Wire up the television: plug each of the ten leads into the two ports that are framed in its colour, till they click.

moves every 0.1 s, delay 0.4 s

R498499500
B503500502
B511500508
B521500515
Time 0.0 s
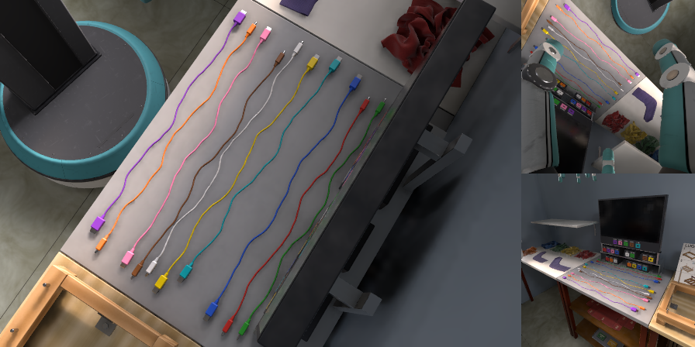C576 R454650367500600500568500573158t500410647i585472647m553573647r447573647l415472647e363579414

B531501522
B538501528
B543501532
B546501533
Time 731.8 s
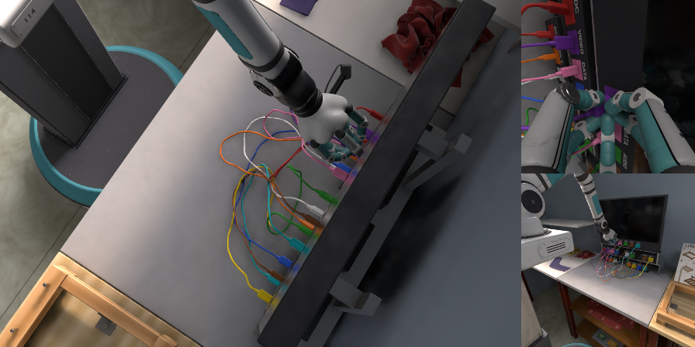C576 R546758329562571467493464407011t500479645i508495639m507508640r494507639l480504643e454628370

hold
hold
hold
R499499499496501494500
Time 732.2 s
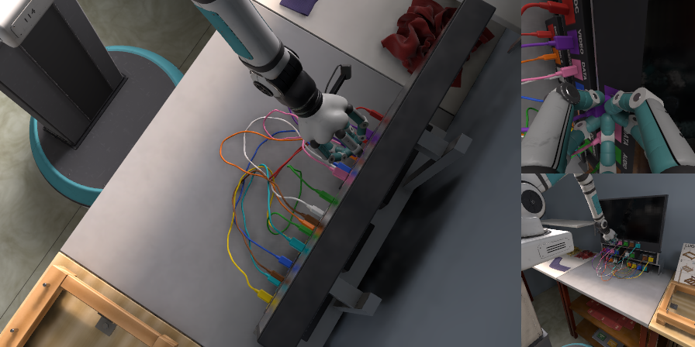C576 R546758329562572467493464407011t500479645i508495639m507508640r494507639l480504643e454628370

R499499500492501489500t500516491i491505494m493491492r506492494l523495488
R499500500491501487500t500518490i489505492m491489490r508490492l525496486
R499499500491501486500t500519489i489506492m491488490r508490492l526496486
R500498499491501486500i493507494
R500498499491501487500i494507495
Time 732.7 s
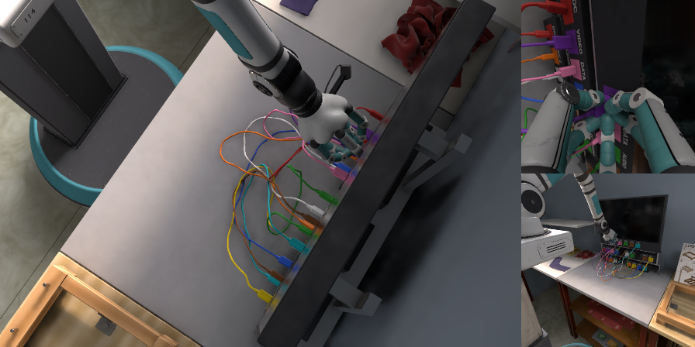C576 R546758329565567464490461409011t500479645i508495639m507508640r494507639l481504643e455629371

R500498499494501491500m490492492
hold
hold
hold
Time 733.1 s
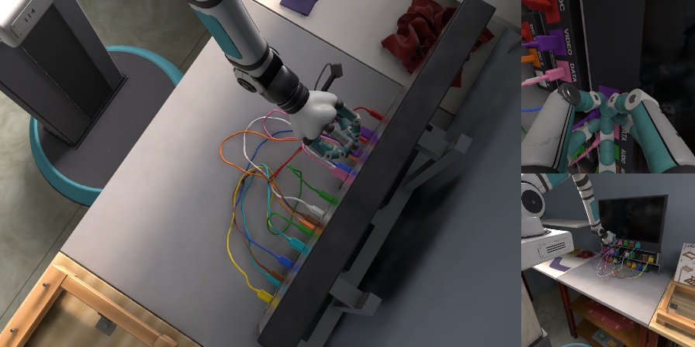C576 R546757329575549456481453414006t500481644i502494636m507504638r496503637l482506642e459635371

hold
R501498498498500494500
R500498498496500490500
R500499498495501488500
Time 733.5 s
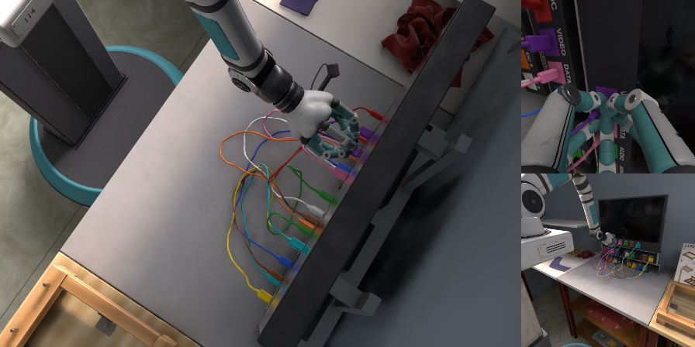C576 R546757329578544454478451416005t500481644i502494636m507504639r496503637l482506642e459636371

R501499498495501488500l526493485
R502499498496500491500
hold
R502497496501500497500
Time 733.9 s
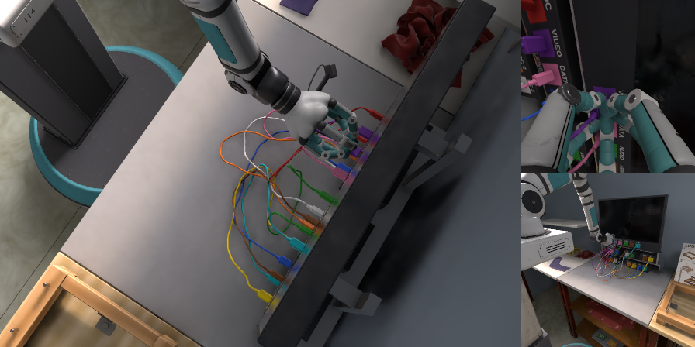C576 R545757329581533453473450418005t500481644i502494636m507504639r496503637l482506642e462641371

R502496496502500497500
R502497496500500499500
R502498496498501500500
R503498496496501501500
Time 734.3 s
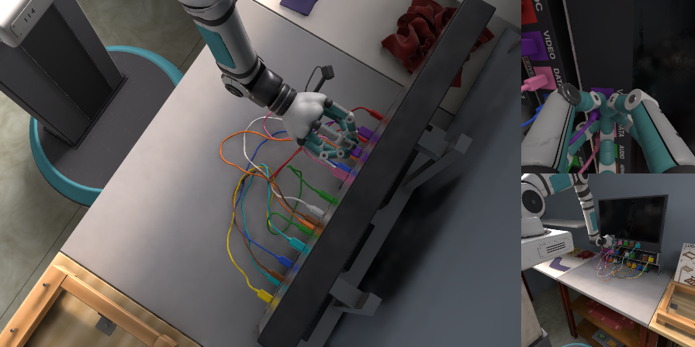C576 R546757329584526452469451419005t500482644i502494636m507504639r496503637l482506642e463644370

R504498497496500501500
R504497497499500499500
R504497497501500498500
R503497496501500498500
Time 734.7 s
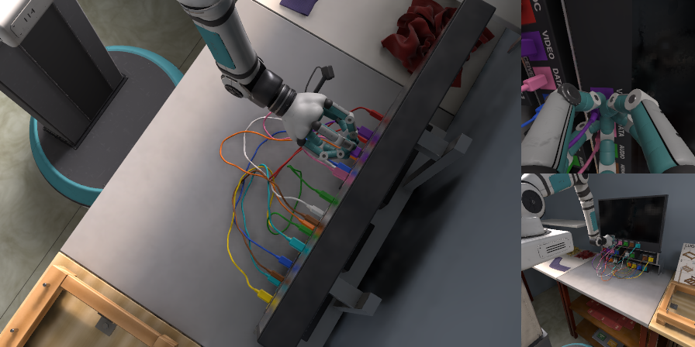C576 R546758329583526451469449420005t500482644i502494636m507504639r496503637l482506642e463644370

R503497495
hold
hold
hold
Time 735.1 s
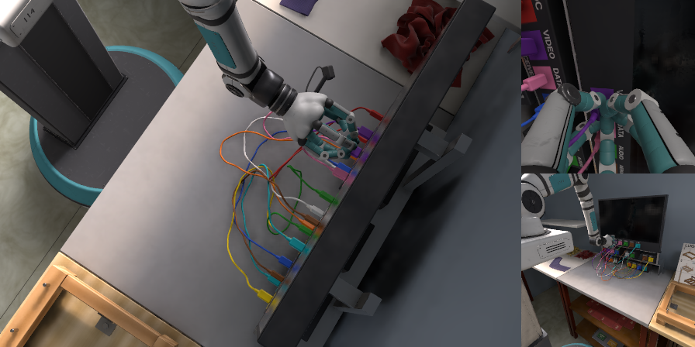C576 R546757329584526452469449419005t500482644i502494636m507504639r496503637l482507642e463644370

R502497497
hold
R502498497498501497500
R502499497496501494500l526492486
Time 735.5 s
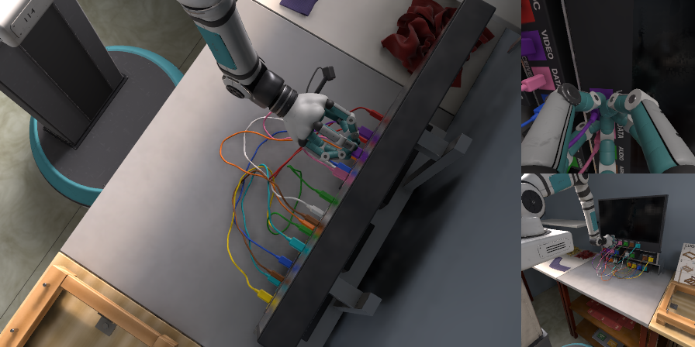C576 R546757329584526452469450419005t500482644i502494636m507504639r496503637l482506642e463644370

R502499497496500495500
R503498498498500497500
R502496497500500497500
R502496496502500497500
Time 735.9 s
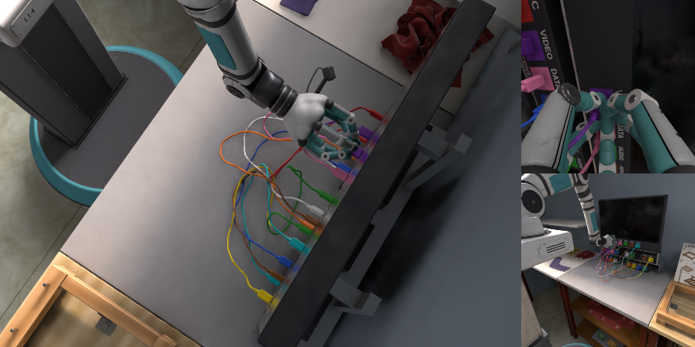C576 R546758329584522451467449421005t500482644i502494636m507504639r496503637l482506642e464647370

R502497495
R502498495498500500500
R502498496496500501500
R503499497496501501500
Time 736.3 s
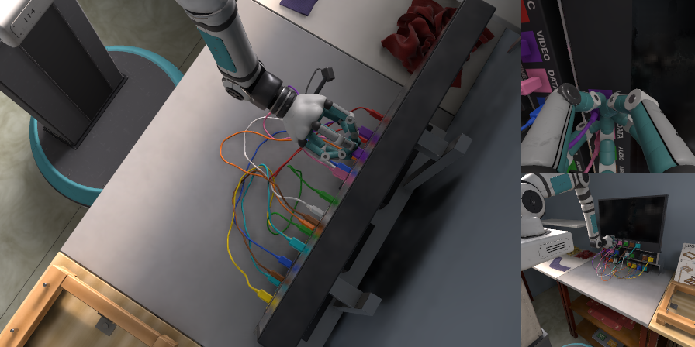C576 R546758329585520451466450420005t500481644i502494636m507504639r496503637l482506642e464648370

R503498497
R503498496501500498500
R503497496t500517490l526491485
R503497495
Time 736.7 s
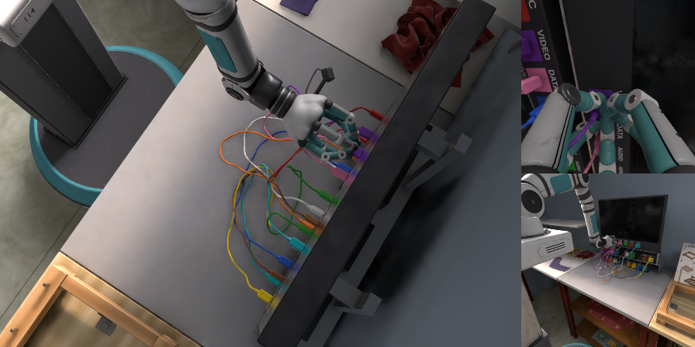C576 R547758329585520451467447422005t500482644i502494636m507504639r496503637l482506642e464648370

hold
hold
R502497496500501499500t500510495i496504497m494495495r504496496l516498492
R501497497501501500500t500502499i499501499m499499499r501499499l503499499
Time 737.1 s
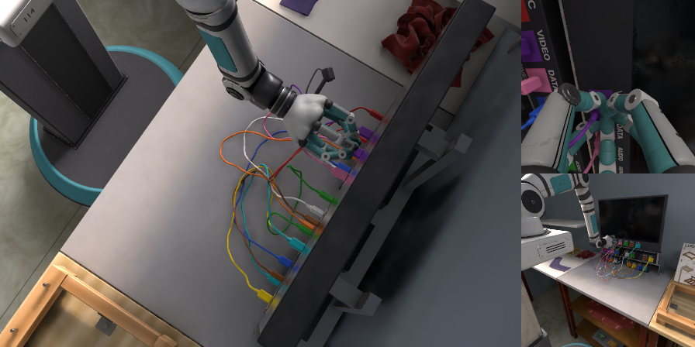C576 R547758329585520451467448421005t500481644i502494636m507504639r496503637l482506642e464648370

R499497498501500501500t500499500i501500500m500501500r500501500l500499500
R497496499501500501500l500499500
R494496501503500502500i501500500m500501500r499501500l500499500
R490495504503500503500t500500499i501500500l500499499
R483494509503500503500t500498499i504500501m501503500r498503501l498498500
R478491513503500502500t500491500i516498506m506512504r492512505l492494502
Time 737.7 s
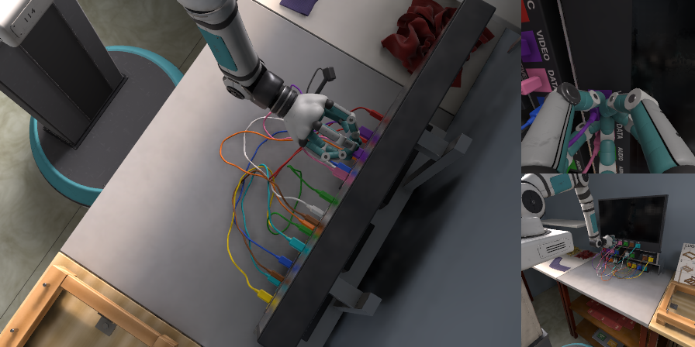C576 R547757329584522451467449421009t500479645i503493636m509505639r495504637l480507643e464646370

R482477510503500502500t500489501i521498508m508516505r489516507l490491503
R489466505504500504500t500493501i520498507m508514505r490516506l492488502
R496473501508500508500t500497502i514498505m505510504r493511505l496490502
R496487500510499511500i508499503m503506502r496507503
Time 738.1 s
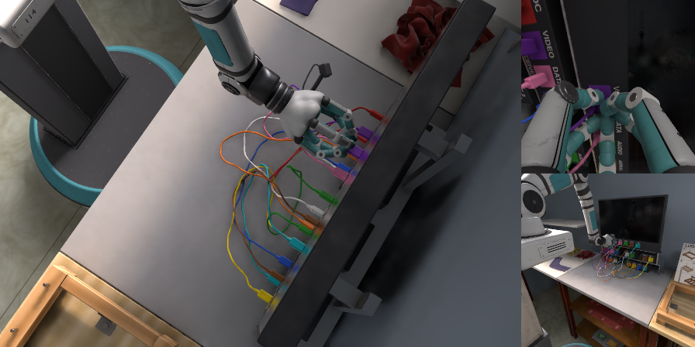C576 R542756331583528452469451418014t500477644i506492637m510508640r494506638l478505643e461639371

R481496505507495513500t500500501l499497501
R463499512502491513500t500499500i504500501m502503501r498503501l498498501
R454500515498487512500t500495499i506498500m503505500r496505500l495498500
R453500515494485510500t500492500i509497500m505507500r495507500l492497500
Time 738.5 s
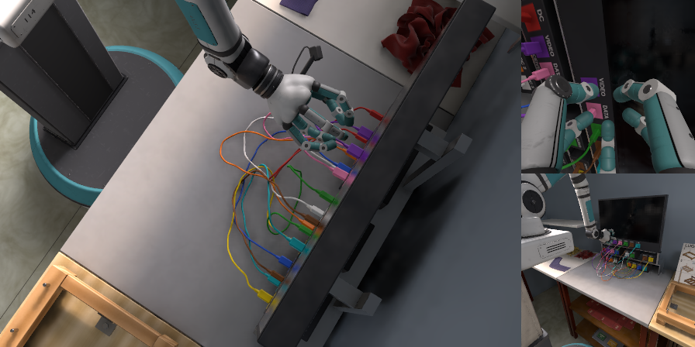C576 R538746334580539455473456414045t500467646i528490645m518524646r483524646l470492646e453624374

R454504514492485508500t500490500i510497500m506509500r494509500l490496500
R455508514491485506500t500489500i511497500m507509500r493509500l489496500
R456511514490485505500t500489500i511497500m507510500r493510500l489496500
R457511514490485504500t500489500i511496500m507510500r493510500l489497500
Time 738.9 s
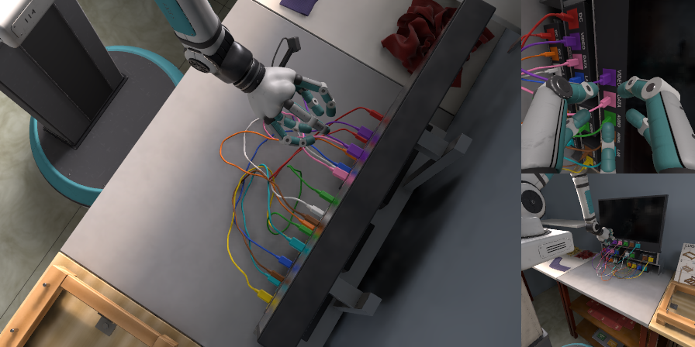C576 R522746339577554467495454411054t500464646i533489647m521528646r479528647l467489647e443614372

R461509512491487503500t500489500i511496500m507510500r493510500l489497500
R467506510492489502500t500489500i511496500m507509500r493509500l489496500
R475504507494491501500t500489500i511496500m507509500r493509500l489496500
R482502505496494500500t500489500i511496500m507509500r493509500l489496500
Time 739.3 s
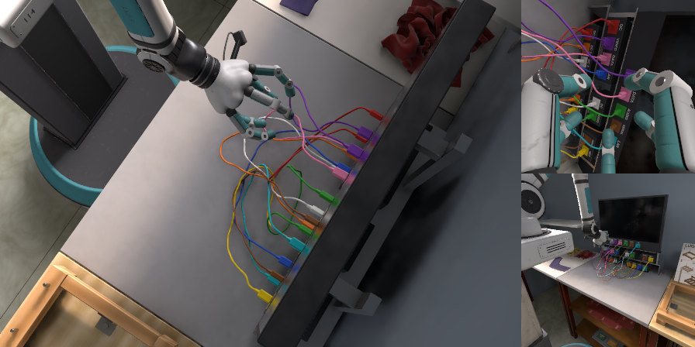C576 R503750345578557477519442421082t500451647i546485647m529539647r472539647l454485647e439613367

R490501503497497500500t500489500i511496500m507510500r493510500l489496500
R496500501499499500500t500489500i511497500m507510500r493510500l489496500
Rt500489500i511497500m507509500r493509500l489497500
Rt500489500i511497500m506509500r493509500l489497500
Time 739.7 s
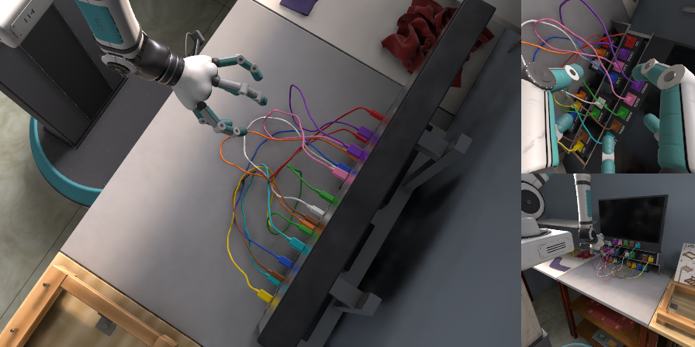C576 R491753349580557483532435431110t500437647i559480647m537550647r463551647l441481647e438615361

Rt500489500i511496500m506509500r494509500l489497500
Rt500491500i511496499m506509499r494509499l489496499
Rt500494500m504506500
Rt500497500r498503500
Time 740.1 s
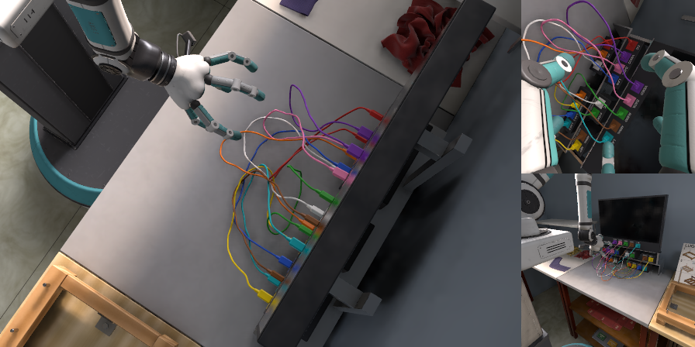C576 R489753350580557483533434433139t500422647i573476647m546562647r455562647l427476647e438615361

Ri501500500l499500500
hold
hold
hold
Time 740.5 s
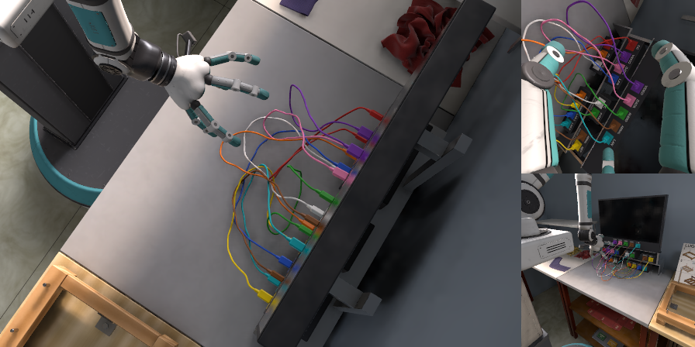C576 R489753350580557483533434433158t500411647i585472646m553573646r448573646l415472646e438615361

hold
hold
hold
hold
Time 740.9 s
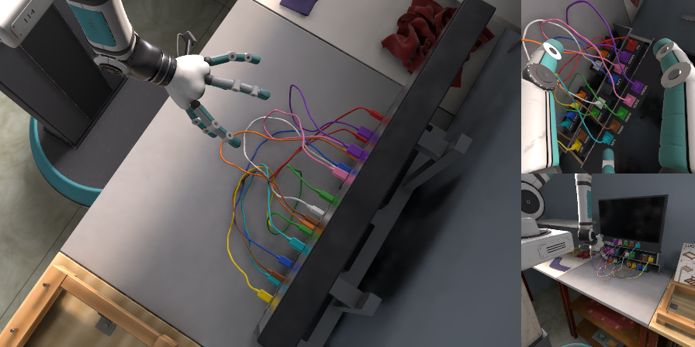C576 R489753350580557483533434433158t500410647i586472646m553573647r447573647l414472646e438615361

hold
hold
hold
hold
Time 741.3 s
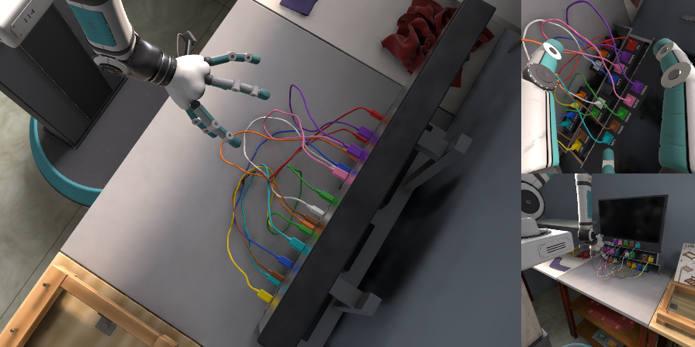C576 R489753350580557483533434433158t500410647i586472646m553573647r447573647l414472646e438615361

done
